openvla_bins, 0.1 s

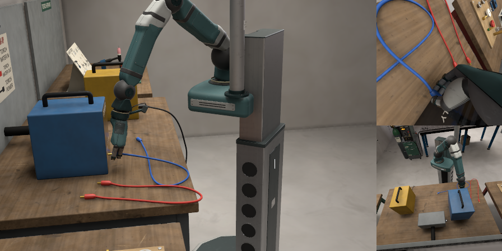R -261 100 1579, -25 66 71, -1 73 -68, 11, tips 14 34 123, 22 59 125, 4 62 125. Base. Camera 1507, -3 -95 -32

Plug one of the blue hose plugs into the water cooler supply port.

127 128 128 128 128 128 0 128 128 128 128 128 128 128 128 128 128 128 128
